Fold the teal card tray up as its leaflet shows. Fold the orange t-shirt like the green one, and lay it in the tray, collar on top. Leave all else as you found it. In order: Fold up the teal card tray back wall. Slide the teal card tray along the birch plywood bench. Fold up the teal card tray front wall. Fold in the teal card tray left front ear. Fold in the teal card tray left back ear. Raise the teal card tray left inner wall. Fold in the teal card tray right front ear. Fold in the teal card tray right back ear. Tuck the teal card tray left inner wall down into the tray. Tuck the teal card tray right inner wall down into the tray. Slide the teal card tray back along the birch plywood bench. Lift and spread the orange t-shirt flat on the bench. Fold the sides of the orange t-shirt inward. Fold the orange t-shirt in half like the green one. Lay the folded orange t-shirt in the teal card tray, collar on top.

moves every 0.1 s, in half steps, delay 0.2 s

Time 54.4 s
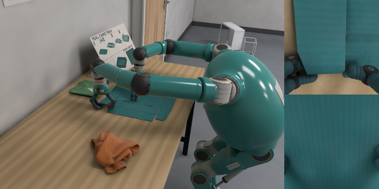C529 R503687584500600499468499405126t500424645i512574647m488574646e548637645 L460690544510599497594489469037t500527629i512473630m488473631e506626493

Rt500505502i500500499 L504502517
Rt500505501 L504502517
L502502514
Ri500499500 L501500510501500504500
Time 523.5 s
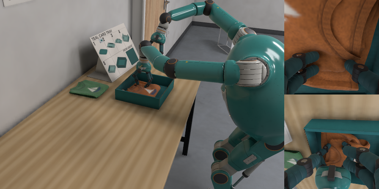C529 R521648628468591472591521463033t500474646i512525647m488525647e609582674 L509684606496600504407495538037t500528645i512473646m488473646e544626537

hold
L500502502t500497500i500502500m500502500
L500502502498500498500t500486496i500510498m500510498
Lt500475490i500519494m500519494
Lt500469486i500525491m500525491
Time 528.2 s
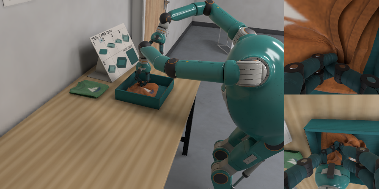C529 R521648628468591472591521463033t500474646i512525647m488525647e609582674 L509685606497600503407496538000t500500641i512500643m488500643e545627538

L499472496507512511500t500505501i500495501m500495501
L496476497503522510500t500514504i500487503m500487503
L494484499497530508500t500515505i500487503m500487504
L494484499495532507500t500516505i500487503m500486503
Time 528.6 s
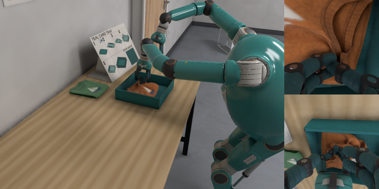C529 R521647628468591472591521463033t500474646i512525647m488525647e609582674 L508679605491599507410489543000t500501641i512498644m488498644e542625533

L494484499495532509500t500508502m500493501
L494484497495534509500t500506500i500494500m500494500
L496486499497534510500i500495500m500496500
L494486499497532510500t500505500i500495500m500495500
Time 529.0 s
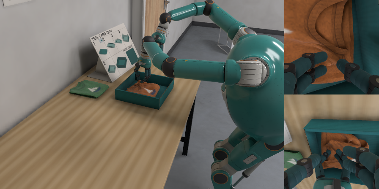C529 R521648629468591472591521463033t500474646i512525647m488525647e609582674 L507675605486599506424485564014t500517646i512485647m488485647e541623532

L494486497495532507500t500504500i500495500m500495500
L494486497495534507500
L494488499495534509500t500502500e497500492
L494494499497532510500
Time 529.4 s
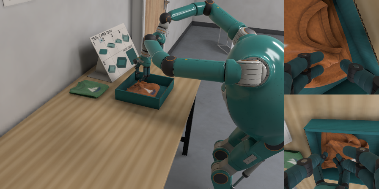C529 R521648629468591472591521463033t500474646i512525647m488525647e609582674 L505672605481598508444483581025t500522646i512480647m488480647e540621530

L494500497497532510500
L492500497495532509500
L492500499495532509500
L494500499495534509500
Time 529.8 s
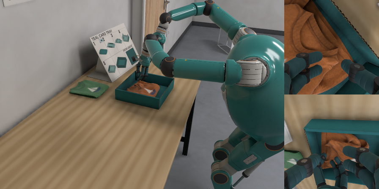C529 R521648628468591472591521463033t500474646i512525647m488525647e609582674 L504671604476597510467482593027t500523646i512478647m488478647e539621528

L494502497495534507500
L494502497497532508500
L494500497497532510500
L494500497497532510500
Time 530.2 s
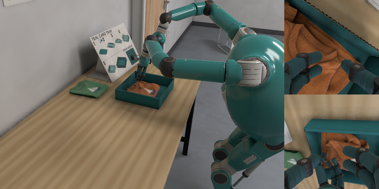C529 R521648629468591472591521463033t500474646i512525647m488525647e609582675 L503671604473595513493484598027t500523646i512478647m488478647e538620525

L492500497495532509500
L492502499495534509500
L492500499495534507500
L494500497497532508500
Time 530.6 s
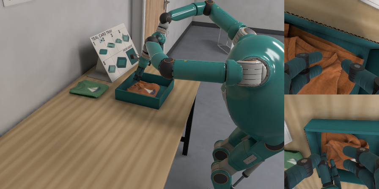C529 R521648628468591472591521463033t500474646i512525647m488525647e609582675 L501671604470594517518488598027t500523646i512478647m488478647e537620522

L496500497497528508500
L496500497497516506500
L498500500
hold
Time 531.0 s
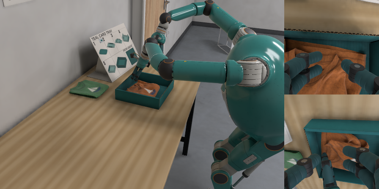C529 R521648628468591472591521463033t500474646i512525647m488525647e609582675 L500671603469592522540492591027t500523646i512478647m488478647e536620519

hold
L507512509492498499500t500503500i500497500m500497500
L514526518484494498500t500504500i500496500m500496500
L517534520480492497500t500504500i500496500m500495500
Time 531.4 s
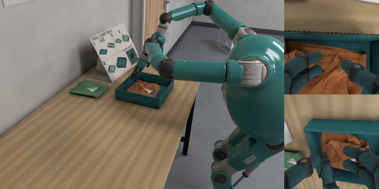C529 R521648628468591472591521463033t500474646i512525647m488525647e609582675 L500671604468592521540493591028t500523646i512478647m488478647e536620519

L518536518478492499500t500503500i500497500
L516532516478494499500
L511528511480494499500
L505522507488496498500
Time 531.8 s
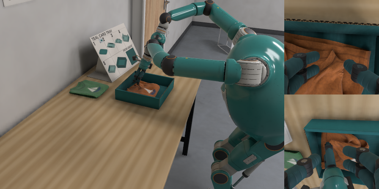C529 R521648629468591473591521463033t500474646i512525647m488525647e609582675 L504679607469595505536507593036t500527646i512474647m488474647e540620531

L502520502
L500518498
L500514500
hold
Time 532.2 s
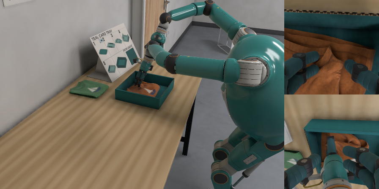C529 R521648629468591472591521463033t500474646i512525647m488525647e609582674 L505684608470595497534513593037t500528646i512473647m488473647e544621539

hold
Lt500499500i500501500m500501500
Lt500493498i500505499m500505499
Lt500488497i500509498m500510498
Lt500485495i500511497m500512497
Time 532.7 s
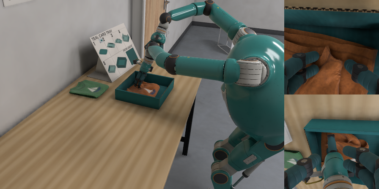C529 R522648628468591472591521463033t500474646i512525647m488525647e609582674 L505685608470595497534513593037t500528646i512473647m488473647e544622539

Lt500487496i500511497m500511497
L500502500500500502500t500491497i500509498m500509498
L500502500498500502500t500495499
Lt500499501i500502500m500503500
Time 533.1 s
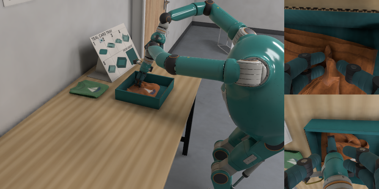C529 R521648629468591472591521463033t500474646i512525647m488525647e609582674 L505685608470595497534513593012t500513642i512484644m488484644e544622539

L502500502498500500500t500499501i500502501m500502500
L502500502498498502500t500498501m500503500
Lt500496499i500504500m500505499
L500500500498500500500t500488495i500510496m500511496
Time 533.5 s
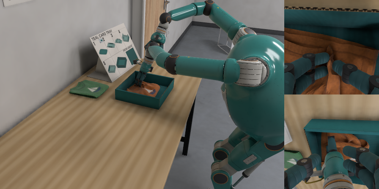C529 R521648628468591472591521463033t500474646i512525647m488525647e609582674 L505685608469595496534515593004t500510641i512489644m488488644e545622540

L500500500498500500500t500486493i500512495m500513495
L500502502498500502500t500484492i500513494m500515494
L500502502498498502500t500483490i500515493m500516493
Lt500481489i500517493m500518492
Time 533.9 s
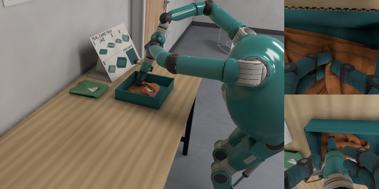C529 R521648628468591472591521463033t500474646i512525647m488525647e609582674 L505685609469595494533516593000t500506641i512492643m488491644e545622541

L502500502498500500500t500480488i500517492m500519491
Li500517492
Lt500479487i500517491m500519491
hold
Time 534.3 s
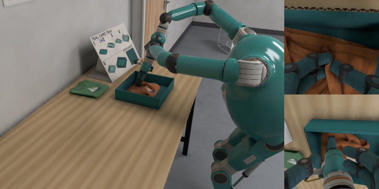C529 R521648628468591472591521463033t500474646i512525647m488525647e609582675 L505685609468594493532518593000t500505641i512493644m488492644e546622543

hold
Li500518491m500520490
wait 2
L501492496508502497500
L501484492517504494500
L500480484523506491500
L501478480526508489500
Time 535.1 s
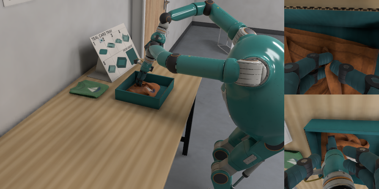C529 R522648629468591472591521463033t500474646i512525647m488525647e609582674 L505685609469595495533516593000t500505641i512494644m488492644e545622541

L501476476526508489500
R498502500t500498500i500502500m500502500 L501478474523508491500
R493514493505502493500 L502478472524508489500
R486528486510502483500e450496463 L501478474526508489500
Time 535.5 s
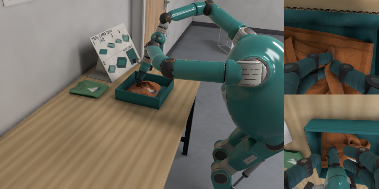C529 R521648628468591472591521463033t500474646i512525647m488525647e609582675 L505680605476596514538497592000t500505641i512494644m488492644e538622525

R477542479515502476500e434500447 L500480472526508489500
R471550474518504474500e424510435 L502482472524508489500
R471560474520504474500e423520429 L502482472524508489500
R471564474521502479500e427526426 L501478474523508491500
